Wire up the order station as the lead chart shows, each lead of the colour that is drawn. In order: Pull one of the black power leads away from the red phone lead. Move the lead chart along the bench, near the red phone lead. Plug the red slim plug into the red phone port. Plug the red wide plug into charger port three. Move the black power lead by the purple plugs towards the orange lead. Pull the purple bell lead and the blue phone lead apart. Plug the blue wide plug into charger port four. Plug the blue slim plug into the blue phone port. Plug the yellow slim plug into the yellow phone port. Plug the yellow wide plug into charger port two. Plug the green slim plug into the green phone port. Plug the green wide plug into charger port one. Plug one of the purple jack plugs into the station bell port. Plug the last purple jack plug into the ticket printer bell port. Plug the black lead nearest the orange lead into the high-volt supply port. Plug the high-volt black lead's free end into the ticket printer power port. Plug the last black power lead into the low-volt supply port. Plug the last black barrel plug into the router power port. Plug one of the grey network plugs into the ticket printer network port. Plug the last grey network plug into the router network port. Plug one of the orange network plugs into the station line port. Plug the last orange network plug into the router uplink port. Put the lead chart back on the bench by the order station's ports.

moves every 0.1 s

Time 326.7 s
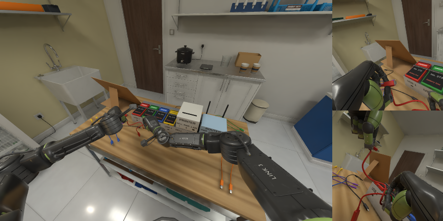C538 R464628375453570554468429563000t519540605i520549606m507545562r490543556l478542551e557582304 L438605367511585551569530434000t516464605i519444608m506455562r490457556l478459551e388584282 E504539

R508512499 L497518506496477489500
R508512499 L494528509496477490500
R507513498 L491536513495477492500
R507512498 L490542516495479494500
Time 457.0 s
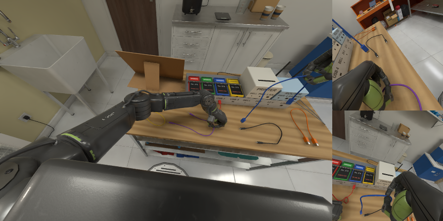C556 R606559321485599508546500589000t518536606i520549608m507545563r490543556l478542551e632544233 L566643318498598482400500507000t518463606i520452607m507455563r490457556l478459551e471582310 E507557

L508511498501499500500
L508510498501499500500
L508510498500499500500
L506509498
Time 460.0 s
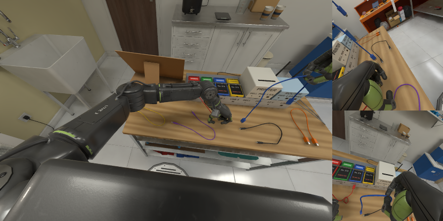C556 R606559321485599508546500589000t518536606i520549608m507545563r490543556l478542551e632544233 L564626316499598482400500505016t517475606i517432608m507457574r490460566l478461559e465574316 E507557

L490469498499497500500t500497500i500504500
L477477504497491500500t500497500
L463487511495485500500t500499499i500503499r500500499e459494510
L452495516494480499500t500499500i500500499r500499500e448497508
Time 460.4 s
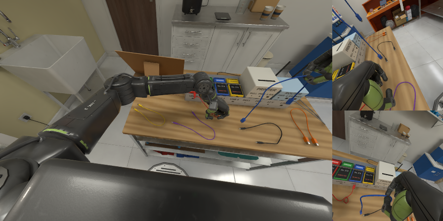C556 R606559321485598508546500589000t518536606i520549608m507545563r490543556l478542551e632544233 L555616318502598479400500491010t517471606i518436608m507457574r490460566l478461559e453570320 E507557

L448499517494478499500t500499499i500503499r500500499
L446501516493478500500t500499500i500499500r500500501
L447500515494479500500i500499501
L446500513494479500500
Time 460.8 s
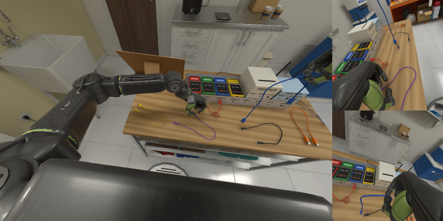C556 R607558321485599508546500589000t518536606i520549608m507545563r490543556l478542551e632544233 L533616325511595472409499459009t517470606i518436607m507457574r490460566l478461559e428570318 E507557

L446500511495479500500
L445500510496479501500
L445499508496480501500e451493479
L445498507496480500500
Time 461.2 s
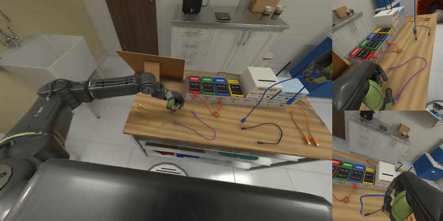C556 R607559321485598508546500589000t518536606i520549608m507545563r490543556l478542551e632544233 L509616329521593471426495433009t517470606i518436608m507457574r490460567l478461559e406570310 E507557

L445497505497480500500
L444496503498480501500
L445495501498481501500
L445495499498481501500
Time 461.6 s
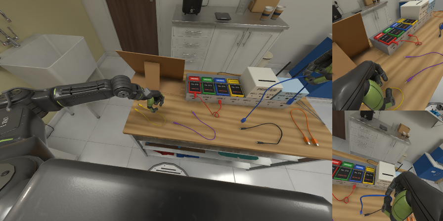C556 R607559321485599508546500589000t518536606i520549608m507545563r490543556l478542551e633544233 L486615331529592475450493414009t517470606i518436608m507457574r490460567l478461559e387566295 E507557

L445494498499481501500
L445492497500481502500
L446492495500482502500
L447491493501482502500
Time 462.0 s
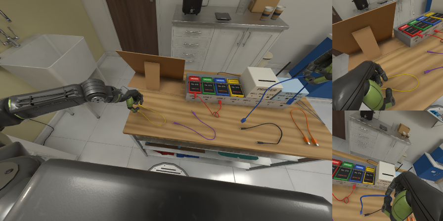C556 R607559321485599508546500589000t518536606i520549608m507545563r490543556l478542551e633544233 L462612331534593483476491403009t517470606i518436608m507457574r490460567l478461559e373559277 E507557

L447489492501482502500
L448487491501483503500
L449487489502483504500
L449486488503483504500
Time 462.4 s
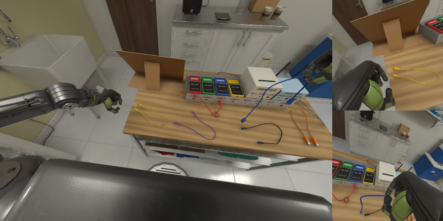C556 R607559321485599508546500589000t518536606i520549608m507545563r490543556l478542551e633544233 L439608327533594495504493400009t517470606i518436608m507457574r490460567l478461559e366548256 E507557

L451485487503484504500e497477452
L454485487502485504500e500482454
L460486488502487504500
L470490490502490504500
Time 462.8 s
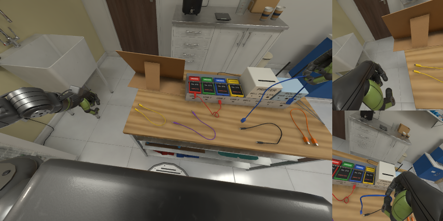C556 R607559321485599508546500589000t518536606i520549608m507545563r490543556l478542551e633544233 L419602322527596506526498404009t517470606i518436608m507457574r490460567l478461559e366539236 E507557

L480492493501494503500
L490496497500497501500
hold
hold
